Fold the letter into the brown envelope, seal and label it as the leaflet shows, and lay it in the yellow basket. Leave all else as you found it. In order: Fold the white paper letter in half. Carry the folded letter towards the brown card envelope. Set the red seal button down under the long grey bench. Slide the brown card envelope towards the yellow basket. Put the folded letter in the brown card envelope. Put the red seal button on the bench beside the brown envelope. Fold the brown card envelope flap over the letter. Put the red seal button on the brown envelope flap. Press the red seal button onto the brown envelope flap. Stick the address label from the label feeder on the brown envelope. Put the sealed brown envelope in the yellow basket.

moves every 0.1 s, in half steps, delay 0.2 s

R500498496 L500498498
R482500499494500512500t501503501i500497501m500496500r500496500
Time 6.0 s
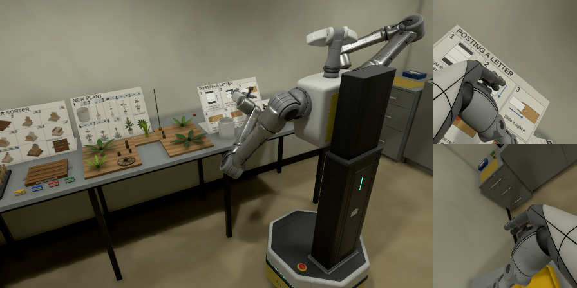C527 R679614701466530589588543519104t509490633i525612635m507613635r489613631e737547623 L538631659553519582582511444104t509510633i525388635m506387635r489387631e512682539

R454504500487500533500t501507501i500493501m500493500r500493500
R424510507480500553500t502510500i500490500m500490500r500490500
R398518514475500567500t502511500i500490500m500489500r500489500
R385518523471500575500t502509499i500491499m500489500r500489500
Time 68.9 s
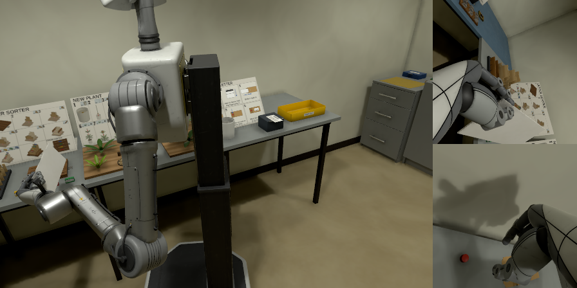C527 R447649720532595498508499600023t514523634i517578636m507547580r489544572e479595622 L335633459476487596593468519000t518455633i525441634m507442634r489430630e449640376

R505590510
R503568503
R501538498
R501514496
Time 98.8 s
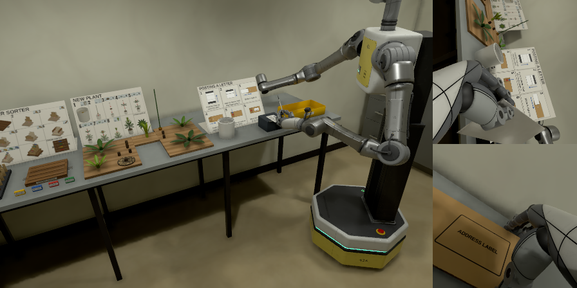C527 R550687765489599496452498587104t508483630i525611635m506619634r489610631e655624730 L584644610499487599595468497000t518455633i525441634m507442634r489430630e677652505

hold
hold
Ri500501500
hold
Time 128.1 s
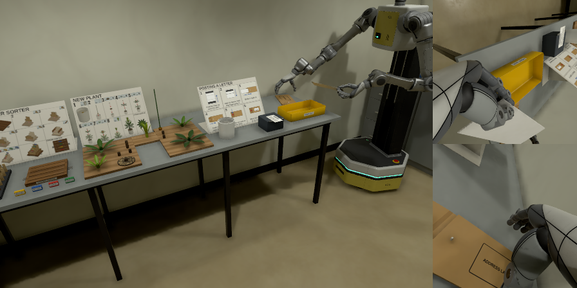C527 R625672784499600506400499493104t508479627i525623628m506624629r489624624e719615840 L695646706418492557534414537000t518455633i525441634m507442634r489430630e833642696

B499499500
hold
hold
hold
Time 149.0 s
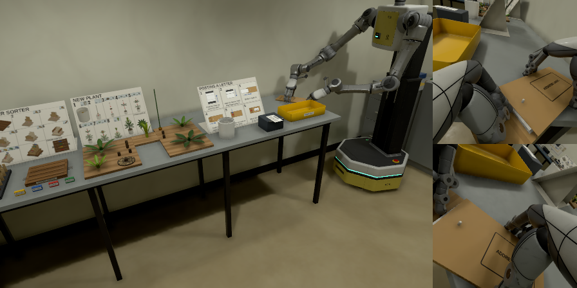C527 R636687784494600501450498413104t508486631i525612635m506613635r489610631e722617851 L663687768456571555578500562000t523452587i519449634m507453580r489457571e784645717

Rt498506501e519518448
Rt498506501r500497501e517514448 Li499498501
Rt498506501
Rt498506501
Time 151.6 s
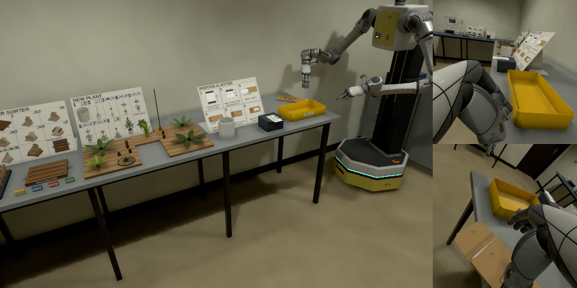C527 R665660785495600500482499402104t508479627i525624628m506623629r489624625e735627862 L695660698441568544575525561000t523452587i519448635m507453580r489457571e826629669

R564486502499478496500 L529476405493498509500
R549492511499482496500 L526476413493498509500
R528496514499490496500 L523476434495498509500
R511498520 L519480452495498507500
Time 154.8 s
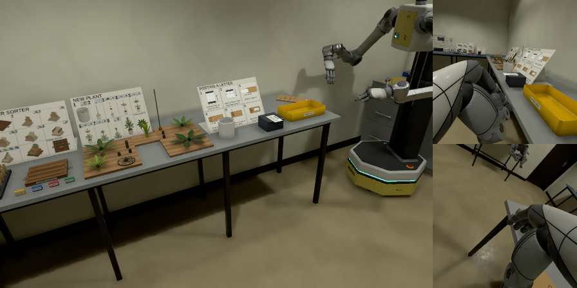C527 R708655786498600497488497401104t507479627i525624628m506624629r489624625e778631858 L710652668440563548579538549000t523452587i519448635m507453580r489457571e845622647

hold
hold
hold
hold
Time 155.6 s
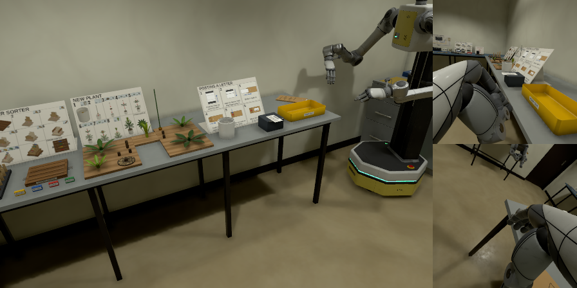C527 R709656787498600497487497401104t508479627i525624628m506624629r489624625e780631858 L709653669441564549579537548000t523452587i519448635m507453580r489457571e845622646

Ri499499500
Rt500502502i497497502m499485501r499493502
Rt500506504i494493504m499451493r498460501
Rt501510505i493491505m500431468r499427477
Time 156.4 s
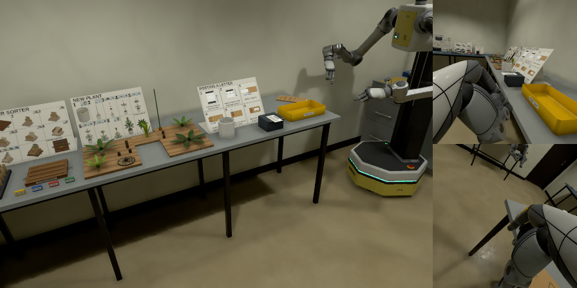C527 R709656787498600497487497401077t509489632i517614633m506551592r488547592e780631858 L709653669441564549579537548000t523452587i519448635m507453580r489457571e845622646

Rm500499498r501499495
hold
R502502502r500500496 L502502502
R502510502e498510498 L502508502e498512500
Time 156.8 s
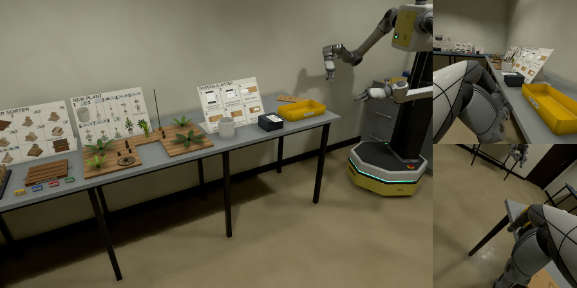C527 R709656787498600497487497401074t509489633i516612634m507547580r489543574e780631858 L709653669441564549579537548000t523452587i519448635m507453580r489457571e845622646

R502518502e498520498 L502516502e496518498
R502522502e498526500 L502522502e496524496
R502526502e498530500 L502526502e498530498
R502534502e498536500 L502532502e498538498
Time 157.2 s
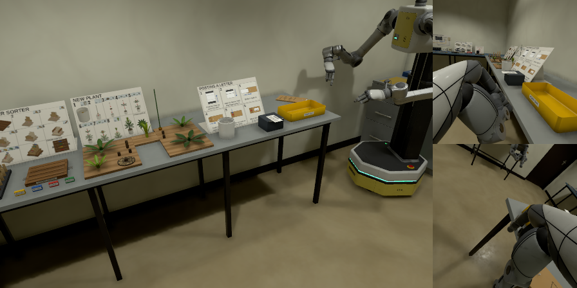C527 R709658788498600497487497401074t509490633i516612634m507547580r489543572e780633858 L709655669441564549579537548000t523452587i519448635m507453580r489457571e845624646

R502540502e498540498 L502540502e496542500
R502546502e500542498 L502546502e496546504
R502552500e502542498 L502550502e498550510
R502546500e500542500 L502544500e498546506
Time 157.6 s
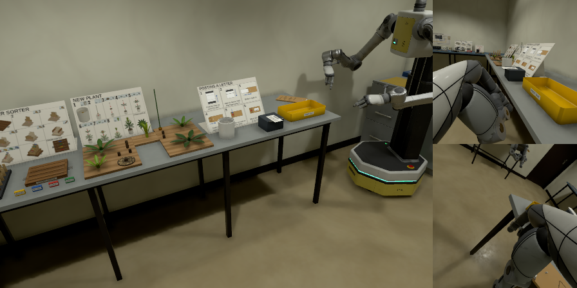C527 R709667788498600497487497401074t509490633i516612634m507547580r489543572e780641858 L709664669441564549579537548000t523452587i519448635m507453580r489457571e845631646

R502542502e498540500 L502540500e496542500
R502538504e498540500 L502540502e496540498
R502540502e498542498 L502540502e496542500
R502540502e498542498 L502538502e496542500
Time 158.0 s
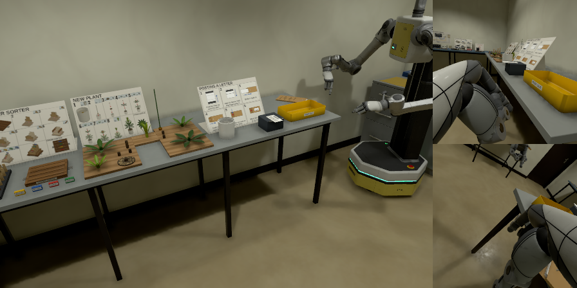C527 R709677787498600497487497401074t509490633i516612634m507547580r489543572e781650858 L709674669441564549579538548000t523452587i519448635m507453580r489457571e845641647

R502540502e498542498 L502540502e498542500
R502538502e498540500 L502538500e496540498
R502536500e496540500 L500536500e496538496
R502540502e498540500 L500538502e496542498
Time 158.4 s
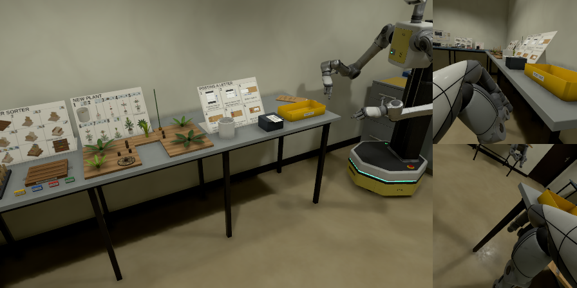C527 R709686788498600497487497401074t509490633i516612634m507547580r489543572e781659858 L709683669441564549579537548000t523452587i519448635m507453580r489457571e845650647

R502540502e498542498 L502538502e498542500
R502542502e498542498 L502540502e498544500
R500540502e498542498 L502540502e498542498
R500540502e498540500 L502538502e498542498
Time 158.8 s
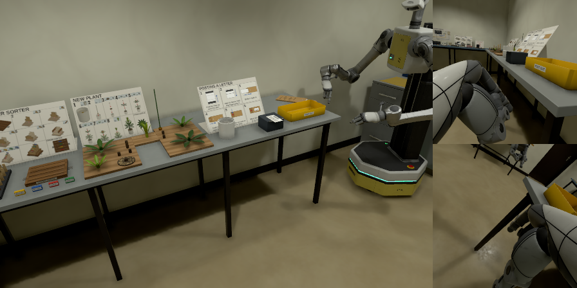C527 R709694788498600497487497401074t509490633i516612634m507547580r489543572e781668858 L709691669441564549579537548000t523452587i519448635m507453580r489457571e845659647

R502542500e498540500 L502540500e498542500
R502542502e500542500 L502542500e498544500
R502540502e498542498 L502540502e498542498
R502538502e498542498 L502538502e498542498
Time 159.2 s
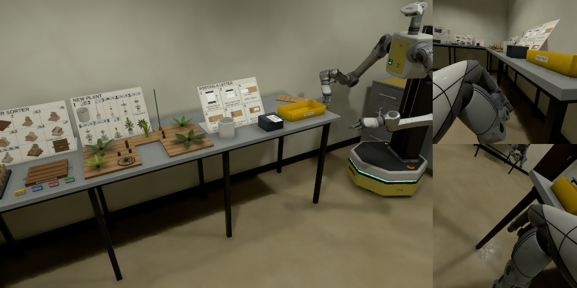C527 R709704787498600497487497401074t509490633i516612634m507547580r489543572e781677858 L709701669441564549579537548000t523452587i519448635m507453580r489457571e845668647

R502540500e498542498 L502540502e498544500
R502540500e498542500 L500540502e498544500
R502542502e498542500 L500542502e496544500
R500542502e498542500 L502540502e498542498
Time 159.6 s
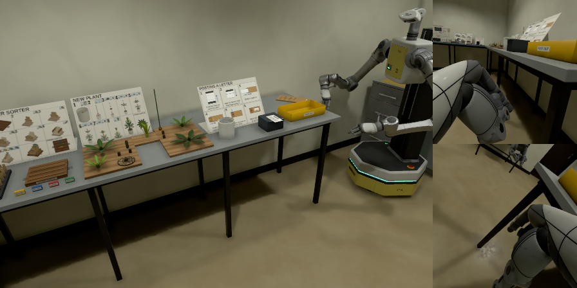C527 R709712788498600497487497401074t509490633i516612634m507547580r489543572e781686858 L709709669441564549579537548000t523452587i519448635m507453580r489457571e845677647

R500542502e500542498 L502540500e498542500
R502540502e500540498 L502538500e498540500
R502538502e500540500 L502536502e498540498
R502538500e498542500 L502538502e498542498
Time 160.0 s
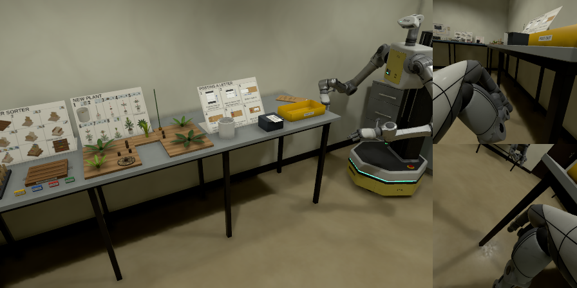C527 R709722788498600497487497401074t509490633i516612634m507547580r489543572e781695858 L709719669441564549579537548000t523452587i519448635m507453580r489457571e845687647

R502542500e498542498 L500542500e498544500
R502540502e498542500 L500540500e498542498
R502540502e498542500 L502540502e498542498
R500542502e498542498 L502540502e498542500
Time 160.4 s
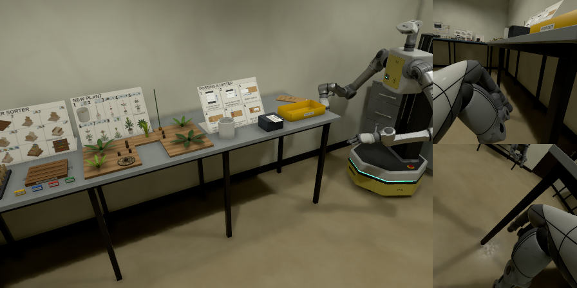C527 R709731787498600497487497401074t509490633i516612634m507547580r489543572e781704858 L709728669441564549579537548000t523452587i519448635m507453580r489457571e845696647

R500542500e500542498 L502540500e498544502
R502540500e498542500 L500538500e498542500
R502540502e498542500 L502540502e498542498
R500540502e500542500 L502540502e498542498
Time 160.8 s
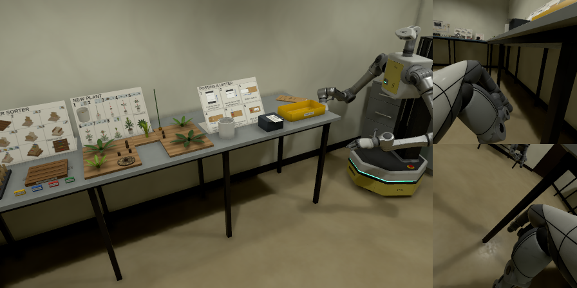C527 R709741787498600497487497401074t509490633i516612634m507547580r489543572e781713857 L709737669441564549579537548000t523452587i519448635m507453580r489457571e845705647

R500540502e498542498 L502540502e498542498
R502538500e498542500 L500536500e498540496
R502534500e496542500 L500532500e498538494
R502526502e496536500 L500526502e498532492
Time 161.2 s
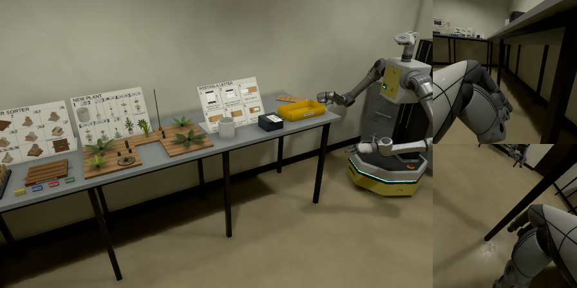C527 R709748788498600497487497401074t509490633i516612634m507547580r489543572e781722858 L709745669441564549579538548000t523452587i519448635m507453580r489457571e845714647

R500520502e498526500 L502520502e498524496
R500514500e498516498 L502512502e498516500
R502508500e500508498 L502508502e498510500
Le498504500
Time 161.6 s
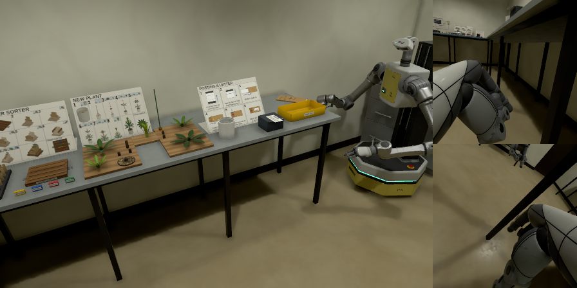C527 R709755788498600497487497401074t509490633i516612634m507547580r489543572e780730858 L709752669441564549579537548000t523452587i519448635m507453580r489457571e845720646

hold
R500500502
hold
hold
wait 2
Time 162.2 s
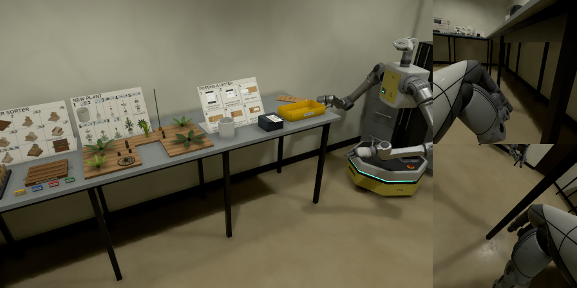C527 R709756788498600497487497401074t509490633i516612634m507547580r489543572e780731858 L709753669441564549579537548000t523452587i519448635m507453580r489457571e845722646

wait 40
R502500500
R502504500e500506500 L500504500e498506500
R500512502e498514500 L500512500e498514500
R500520502e498522500 L500518502e498522500
R500526502e498526500 L502522502e500528500
R502530500e500534500 L502530500e500534500
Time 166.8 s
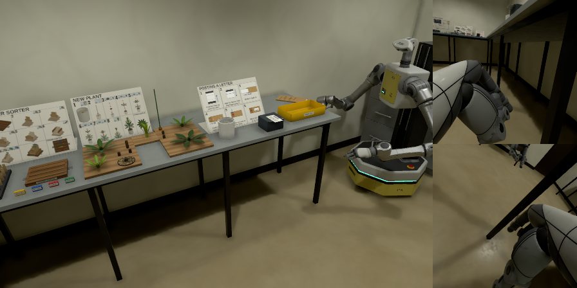C527 R709757787498600497487497401074t509490633i516612634m507547580r489543572e780733858 L709754669441564549579537548000t523452587i519448635m507453580r489457571e844723646

R502536500e500540498 L502536500e498538498
R502544500e500542498 L500542502e498544500
R500550502e502544500 L500548502e498548506
R500552502e502544500 L500552500e498550510
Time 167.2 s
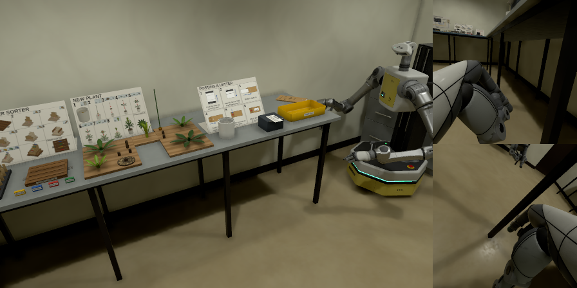C527 R709764787498600497487497401074t509490633i516612634m507547580r489543572e780740858 L709761669441564549579537548000t523452587i519448635m507453580r489457571e845730646

R502544500e500542500 L502544500e498544504
R502538500e500542500 L502538500e500540498
R500540502e500542500 L502540500e498542500
R500538502e498542500 L500538500e498542498
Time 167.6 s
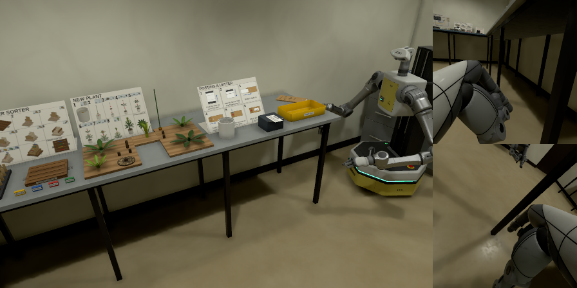C527 R709775787498600497487497401074t509490633i516612634m507547580r489543572e781749858 L709772669441564549579537548000t523452587i519448635m507453580r489457571e845740647

R502542500e500542500 L500540500e498544500
R502540500e500542500 L502538502e498542498
R500540502e500542498 L502540502e498542500
R500538502e498542498 L500538500e498540498
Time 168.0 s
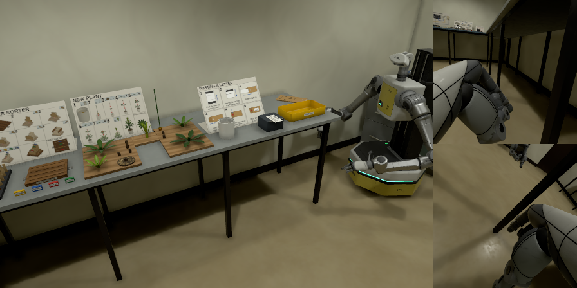C527 R709784788498600497487497401074t509490633i516612634m507547580r489543572e781758858 L709781669441564549579537548000t523452587i519448635m507453580r489457571e845749647

R502542500e500542500 L500540500e498544500
R502540500e500542500 L500538500e498542500
R500540502e498542500 L502538502e500540498
R500542500e500542500 L502540502e498542500
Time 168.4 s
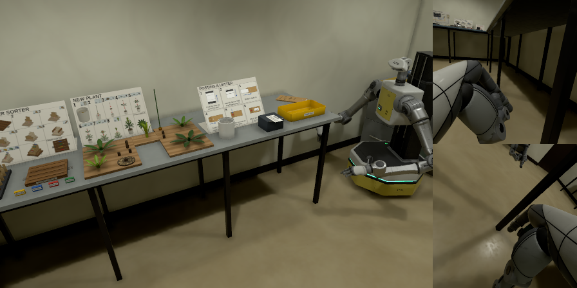C527 R709793788498600497487497401074t509490633i516612634m507547580r489543572e781767858 L709790669441564549579537548000t523452587i519448635m507453580r489457571e844758647

R500542500e500542500 L502542500e498544500
R502538500e500542500 L500540500e498542500
R502538502e500542500 L500538500e498540498
R500542502e500542500 L500540500e498542500
